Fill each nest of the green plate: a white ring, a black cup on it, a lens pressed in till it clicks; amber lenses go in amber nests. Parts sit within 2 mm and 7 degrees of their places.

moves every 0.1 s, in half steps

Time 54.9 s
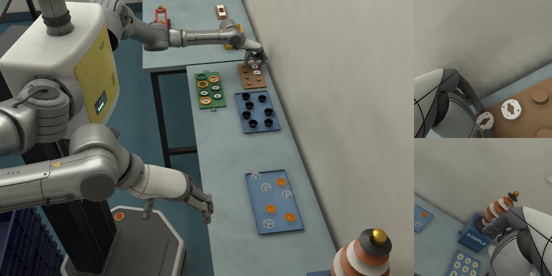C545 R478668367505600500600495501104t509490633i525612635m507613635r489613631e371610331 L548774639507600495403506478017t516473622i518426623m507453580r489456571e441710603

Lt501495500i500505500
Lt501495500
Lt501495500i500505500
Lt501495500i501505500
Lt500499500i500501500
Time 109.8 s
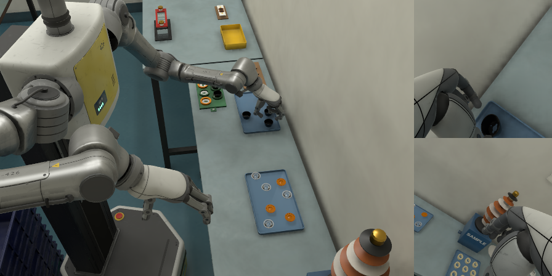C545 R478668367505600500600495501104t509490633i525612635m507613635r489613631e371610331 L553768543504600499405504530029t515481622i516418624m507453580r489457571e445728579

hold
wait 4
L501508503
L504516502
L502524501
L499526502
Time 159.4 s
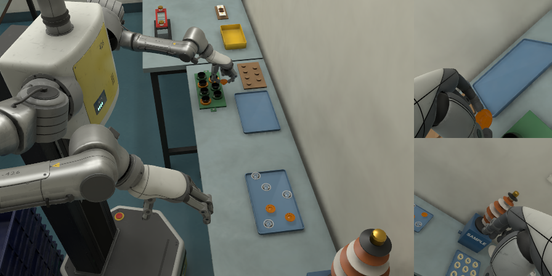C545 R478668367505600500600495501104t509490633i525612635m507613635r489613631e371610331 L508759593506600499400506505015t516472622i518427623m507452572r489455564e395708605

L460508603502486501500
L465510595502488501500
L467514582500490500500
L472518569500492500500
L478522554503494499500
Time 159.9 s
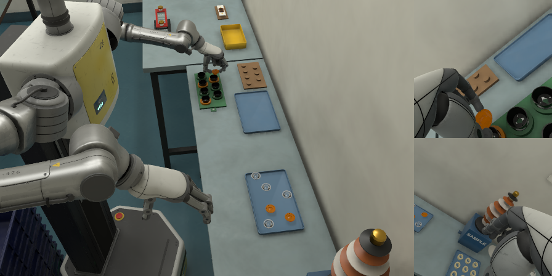C545 R478668367505600500600495501104t509490633i525612635m507613635r489613631e371610331 L500763615505600499400505496015t516472622i518427623m507452572r489455564e387700609

L486530534
L493534512
L499528502
L499518497
L498508499
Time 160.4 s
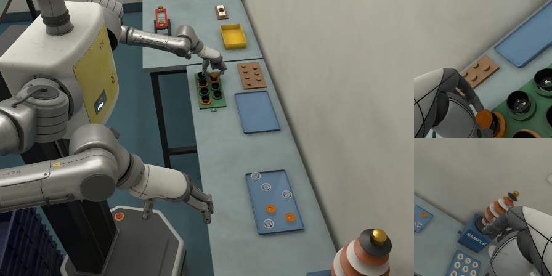C545 R478668367505600500600495501104t509490633i525612635m507613635r489613631e371610331 L499770618505600500400505496015t516472622i518427623m507452572r489455564e387702607

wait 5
L498498499
hold
L498500499
L498500499
hold
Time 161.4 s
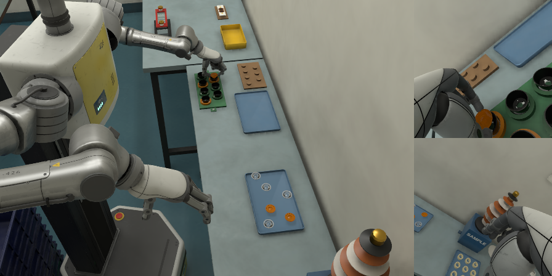C545 R478668367505600500600495501104t509490633i525612635m507613635r489613631e371610331 L499770618505600501400505496015t516472622i518427623m507452572r489455564e387702607

L498498499t500497499i500503499
Lt500499500i500501500
Lt500501500i500499500
hold
Lt500501500i500499500
Lt500501500i500499500
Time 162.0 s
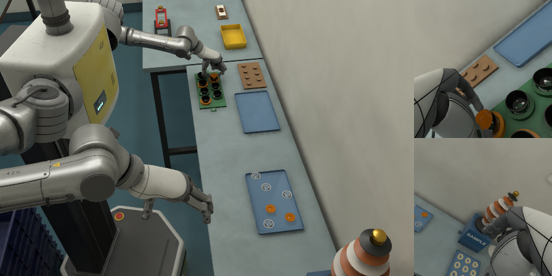C545 R478668367505600500600495501104t509490633i525612635m507613635r489613631e371610331 L499770618505600501400505496018t516473622i517425623m507452572r489455564e387702607

Lt499503500i499497500
Lt499505500i499496500m500500502r500501502
Lm500501505r500501505
Lm500500506r500501505
Li500499500m500500505r500501505
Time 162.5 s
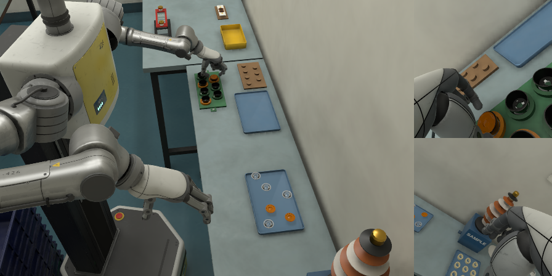C545 R478668367505600500600495501104t509490633i525612635m507613635r489613631e371610331 L499770618505600501400505496024t515478622i517421623m507453577r489456568e387702607

Lm500500503
L498496499m500500502
L498488499r500500501
L498480499e496496503
L502468488e496496503
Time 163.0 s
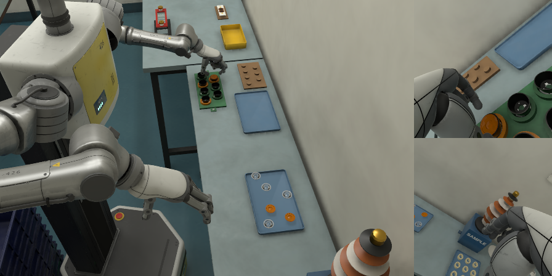C545 R478668367505600500600495501104t509490633i525612635m507613635r489613631e371610331 L499768618505600501400505496025t515478622i517421623m507453580r489456571e386702607

L505462469500502500500
L514464444500504500500
L521472420500506500500
L527480401498506499500
L530484391498508499500
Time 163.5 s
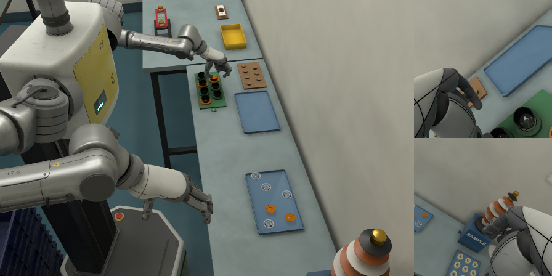C545 R478668367505600500600495501104t509490633i525612635m507613635r489613631e371610331 L504760599506600500400506500025t515478622i517421623m507453580r489456571e388706605

L529488388499510502500
L529490388499510502500
L530492389500510500500
L530492389498512499500
L529494388498512499500
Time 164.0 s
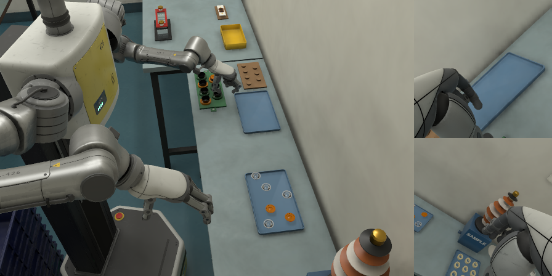C545 R478668367505600500600495501104t509490633i525612635m507613635r489613631e371610331 L512758569505600500401505509025t515478622i517421623m507453580r489456571e400717597

L529496388498512499500
L529498388500512500500
L529498388500512500500
L528498390498512499500
L530498391497514501500
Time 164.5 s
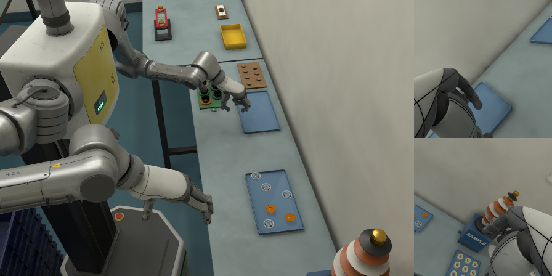C545 R478668367505600500600495501104t509490633i525612635m507613635r489613631e371610331 L520758540505600499402506519025t515478622i517421623m507453580r489456571e415728585

L530498389499514502500
L530498389500512500500
L528500390498512499500
L528502390498512499500
L528502390498512499500
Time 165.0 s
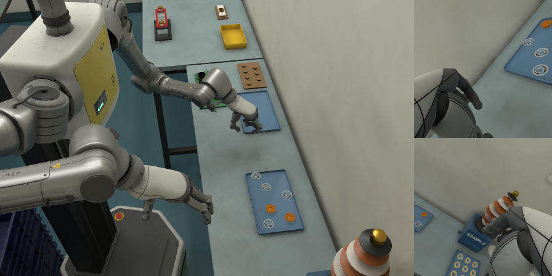C545 R478668366505600500600495501104t509490633i525612635m507613635r489613631e371610331 L528758511505600499405505530025t515478622i517421623m507453580r489456571e432735570

L530502391498512499500
L530504391498512499500
L530506391500510500500
L529508393500508500500
L529510393498508499500
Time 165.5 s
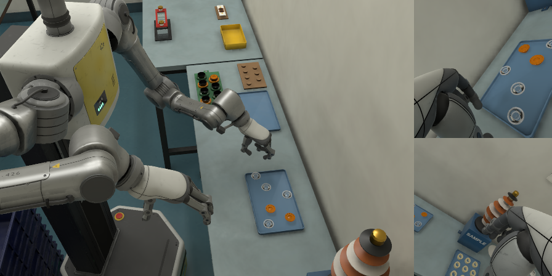C545 R478668366505600500600495501104t509490633i525612635m507613635r489613631e371610331 L536760482504600499408504539025t515478622i517421623m507453580r489456571e448738550

L526516398498508499500
L524520409498508499500e552484458
L518524428e549482477
L514526453498504499500e538484489
L507526474e523490499
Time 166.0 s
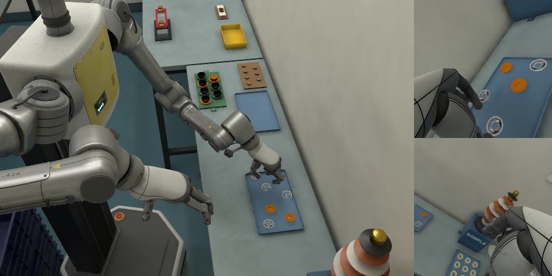C545 R478668366505600500600495501104t509490633i525612635m507613635r489613631e371610331 L541766462504600498410504544025t515478622i517421623m507453580r489456571e459735539

L502522492e515492510
L497512501e507498508
L498504504
hold
hold
hold
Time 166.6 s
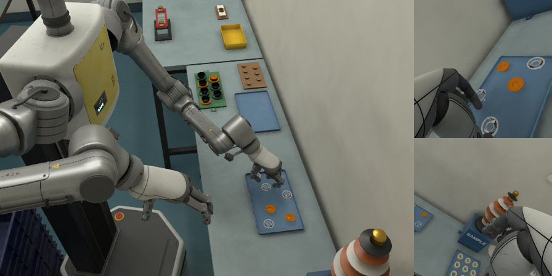C545 R478668366505600500600495501104t509490633i525612635m507613635r489613631e371610331 L542769461504600498410505544025t515478622i517421623m507453580r489456571e461734540

hold
L498498504
L500498504
L500498504
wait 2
L498516504
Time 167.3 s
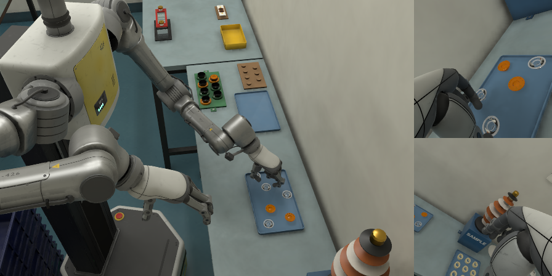C545 R478668366505600500600495501104t509490633i525612635m507613635r489613631e371610331 L542769461504600498410505544025t515478622i517421623m507453580r489456571e461734541

L500532504
L498532504
L499520502
L499510502
hold
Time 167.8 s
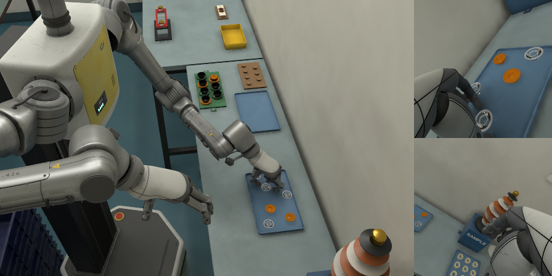C545 R478668366505600500600495501104t509490633i525612635m507613635r489613631e371610331 L542775462504600498410505544025t515478622i517421623m507453580r489456571e460735540

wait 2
Lt500497500i500503500
Lt501495500i501505500
hold
Lt501495500i501505500
Lt501495500i500505500
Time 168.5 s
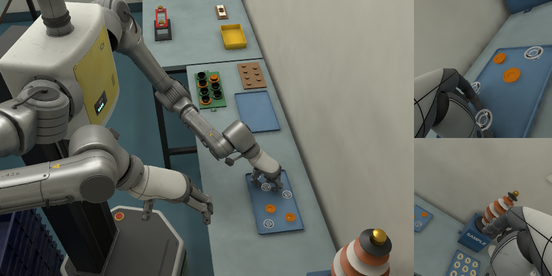C545 R478668366505600500600495501104t509490633i525612635m507613635r489613631e371610331 L542776462504600498410505544017t516473622i518426623m507453580r489456571e459735540

Li500505500
Lt500498499i500502499
Lt500498499m500500497r500500497
L499496502t500498499
L499490502t500497499i500504499m500500496r500500497
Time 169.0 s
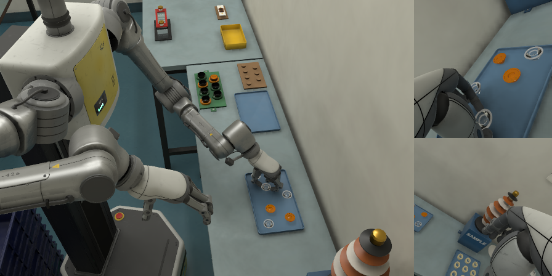C545 R478668366505600500600495501104t509490633i525612635m507613635r489613631e371610331 L542775462504600498410505544016t516472622i517427623m507453577r489456568e459735540

L499480502m500500497r500499497
L499474502
L497476501
hold
hold
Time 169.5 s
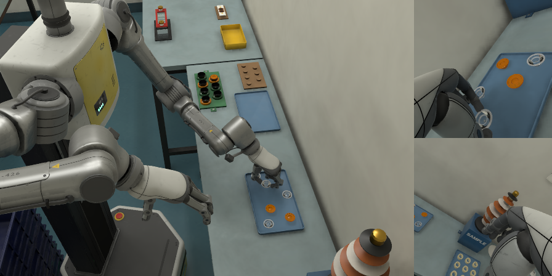C545 R478668366505600500600495501104t509490633i525612635m507613635r489613631e371610331 L542771462504600498410505544016t516472622i518428624m507453575r489455566e460734541

hold
L498490504t500496500i501504499m500500499r500500499
L499480506t500496500m500500498
L496470516r500500498
L490464531500498500500t500495499m500500498
L481464551500496500500t500495499
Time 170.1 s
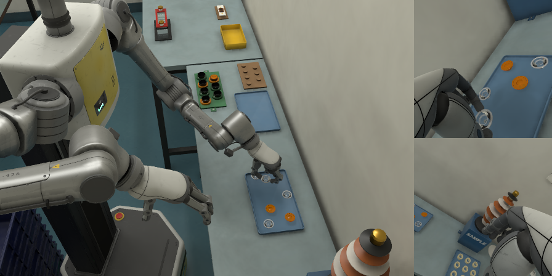C545 R478668366505600500600495501104t509490633i525612635m507613635r489613631e371610331 L541766465505600498410505543015t516472622i518428624m507453573r489455564e460734543

L475468571500494500500
L472474589500494500500e472498569
L468478601500494500500e463494580
L466484609500492500500
L465488611502490501500
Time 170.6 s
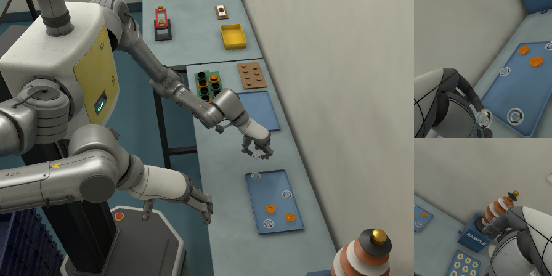C545 R478668367505600500600495501104t509490633i525612635m507613635r489613631e371610331 L534759487505600498408506538015t516472622i518427624m507453572r489455564e451734561

L464492612502490501500
L464494612500490500500
L464496612500490500500
L464496612502490501500
L464498612502490501500
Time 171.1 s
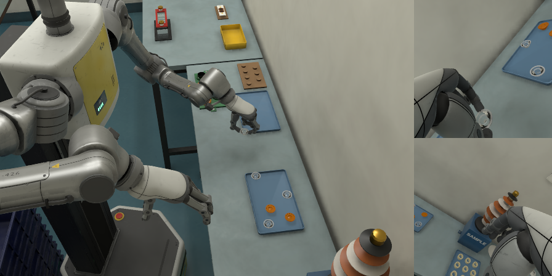C545 R478668366505600500600495501104t509490633i525612635m507613635r489613631e371610331 L525758516506600499405506529015t516472622i518427624m507453572r489455564e434729581

L465498611499488502500
L464500612500488500500e432460568
L464502612500488500500
L464502612502490501500
L465502611502490501500
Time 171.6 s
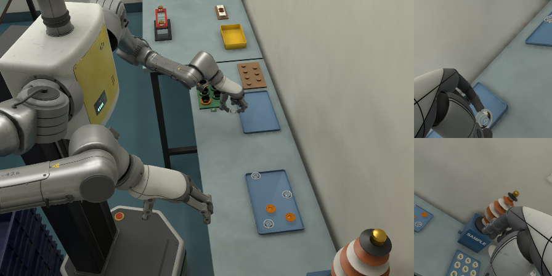C545 R478668367505600500600495501104t509490633i525612635m507613635r489613631e371610331 L516758545505600499402505520015t516472622i518427624m507453572r489455564e415719598

L465504611500490500500
L463506610500490500500
L464506608502492501500
L467508603503492499500
L470512593501492498500
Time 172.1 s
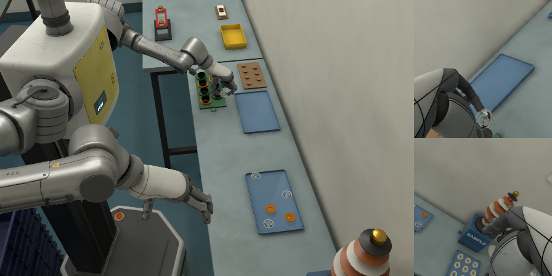C545 R478668367505600500600495501104t509490633i525612635m507613635r489613631e371610331 L508760573505600499401505512015t516472622i518427624m507453572r489455564e399705609

L473516583500494500500
L476520569500496500500
L482524554
L488532530
L494534511502498501500
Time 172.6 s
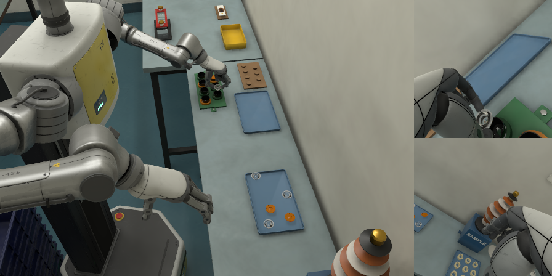C545 R478668367505600500600495501104t509490633i525612635m507613635r489613631e371610331 L503766589505600499401505509015t516472622i518427624m507453572r489455564e392698611

L498528499
L498518499
hold
hold
hold
hold
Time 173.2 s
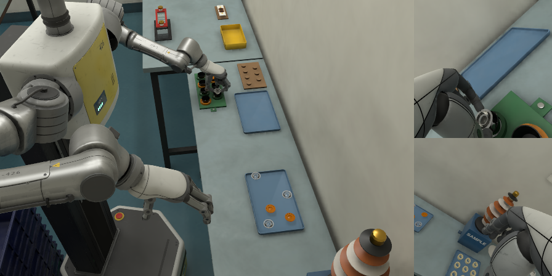C545 R478668367505600500600495501104t509490633i525612635m507613635r489613631e371610331 L503770589505600500400505508015t516472622i518427624m507453572r489455564e392701609

L498500499
L499500497
hold
L498498499
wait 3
L496498503
hold
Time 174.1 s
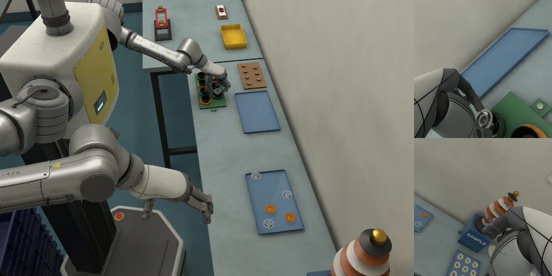C545 R478668367505600500600495501104t509490633i525612635m507613635r489613631e371610331 L503770589505600500400505508015t516472622i518427624m507453572r489455564e392701609

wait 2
Lt500498499i500502499
Lt500499500i500501500
Lt500501500i500499500
Lt500501500
Lt500501500i500499500
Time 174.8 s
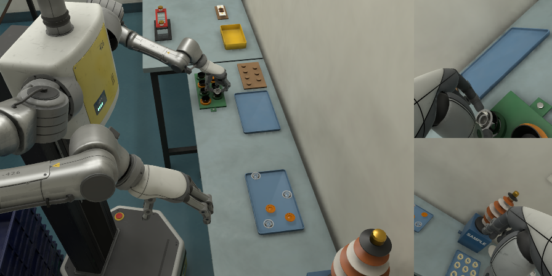C545 R478668367505600500600495501104t509490633i525612635m507613635r489613631e371610331 L503770589505600500400505508017t516473622i518426624m507453572r489455564e392701609

Lt500502500i500499500
Lt499505500i499495500
Lm500500504r500501504
Lm500500506r500501505
Lt500501500m500500506r500501506
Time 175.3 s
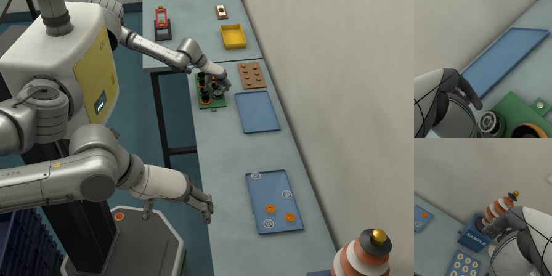C545 R478668367505600500600495501104t509490633i525612635m507613635r489613631e371610331 L503770589505600500400505508024t515478622i517421624m507453575r489456567e392701609

Lm500500504
Lm500500503r500500502
L498494499r500500501
L498486499r500500501
L501476494
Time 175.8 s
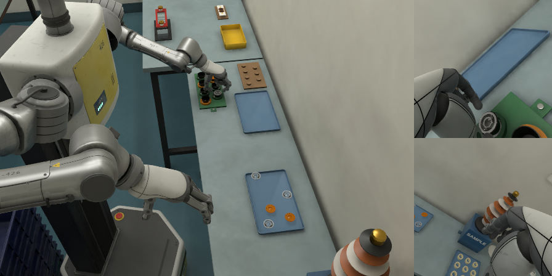C545 R478668367505600500600495501104t509490633i525612635m507613635r489613631e371610331 L503769589505600500400505508024t515478622i517421624m507453580r489457571e391701610

L502464483500502500500
L509462462500504500500
L515468438500506500500
L521476416500508500500
L526480402500510500500
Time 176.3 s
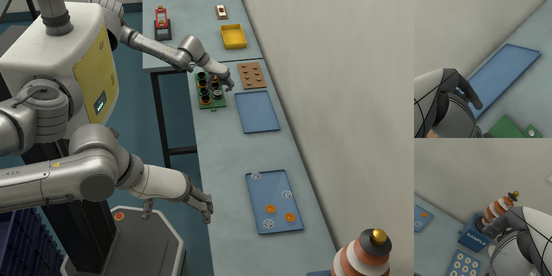C545 R478668367505600500600495501104t509490633i525612635m507613635r489613631e371610331 L506761577505600500401505512024t515478622i517421624m507453580r489457571e396703609

L528484394498512499500
L529488393498512499500
L527490392498512499500
L527492392500514500500
L529494393500516500500
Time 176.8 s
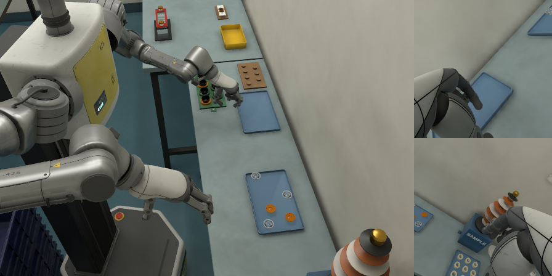C545 R478668367505600500600495501104t509490633i525612635m507613635r489613631e371610331 L513759549505600499403505523024t515478622i517421624m507453580r489457571e411716601

L529494393498516499500
L529496393498516499500
L526498393499516502500
L528498394499516502500
L529496393498516499500
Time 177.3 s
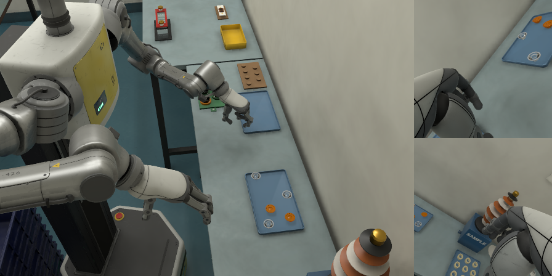C545 R478668367505600500600495501104t509490633i525612635m507613635r489613631e371610331 L521758520504600499407505537024t515478622i517421624m507453580r489457571e431726588

L529498393498516499500
L526498393498516499500
L528500394500516500500
L528500394498516499500
L529500393498516499500
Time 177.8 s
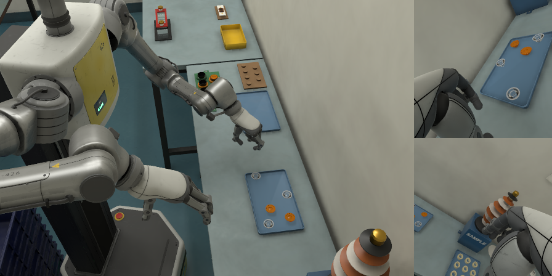C545 R478668366505600500600495501104t509490633i525612635m507613635r489613631e371610331 L529758492504600498413505549024t515478622i517421624m507453580r489457571e449731570

L528502394498516499500e565500431
L527504396498514499500
L528506394498514499500
L528506394498512499500
L528508397498512499500
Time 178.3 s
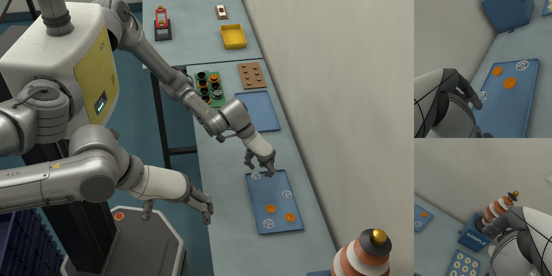C545 R478668366505600500600495501104t509490633i525612635m507613635r489613631e371610331 L536760464504600497420505560024t515478622i517421624m507453580r489457571e464731550

L527514401498510499500
L524518409498508499500
L520522425498506499500e534482441
L514526444498506499500e535478464
L509526466e527482483
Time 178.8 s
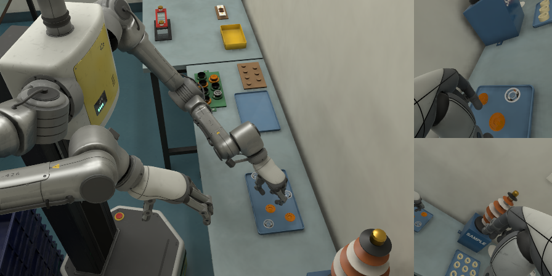C545 R478668366505600500600495501104t509490633i525612635m507613635r489613631e371610331 L542765441504600497425504566024t515478622i517421624m507453580r489457571e474727533

L505524487
L500518500498500499500
hold
L498500504
hold
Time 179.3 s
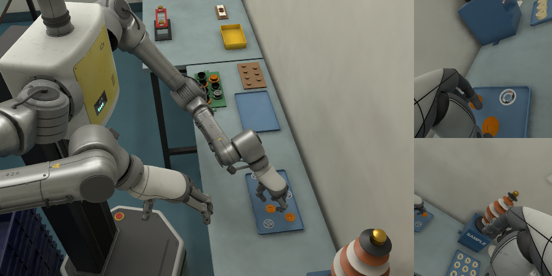C545 R478668366505600500600495501104t509490633i525612635m507613635r489613631e371610331 L543769439504600497426505567024t515478622i517421624m507453580r489457571e475726532

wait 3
L498498504
hold
L498498504
hold
hold
L501516503
L503532504
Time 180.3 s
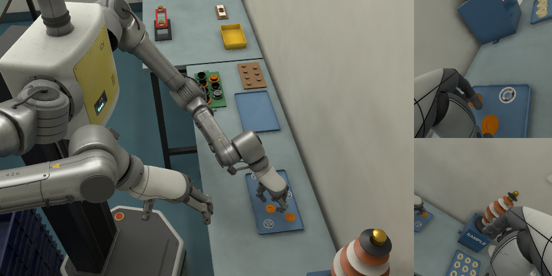C545 R478668366505600500600495501104t509490633i525612635m507613635r489613631e371610331 L543771439504600497426505567024t515478622i517421624m507453580r489457571e475726532

L500532504
L498522504
hold
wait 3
Lt500498500i500502500
Lt501495500i501506500
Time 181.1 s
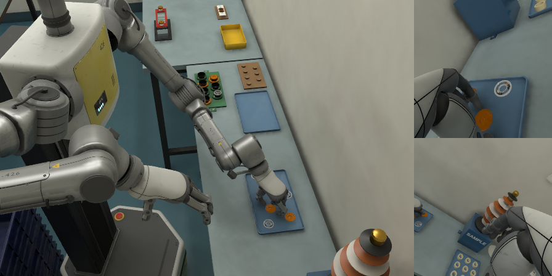C545 R478668366505600500600495501104t509490633i525612635m507613635r489613631e371610331 L543776440504600497426505567024t515478622i517421624m507453580r489457571e473727531

hold
Lt501495500i501506500
Lt501495500i501506500
Lt500499499i500502499
Lt500498499i500503498m500500498r500500498
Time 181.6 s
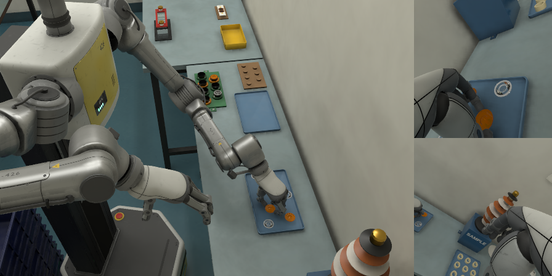C545 R478668366505600500600495501104t509490633i525612635m507613635r489613631e371610331 L543775440504600497426505567016t516473623i518428625m507453580r489457571e473727531

L499494502m500500496r500500497
L499486502t500496499i500504499r500500497
L499478502m500500497r500500497
L498474504
L498480504m500500498r500499498
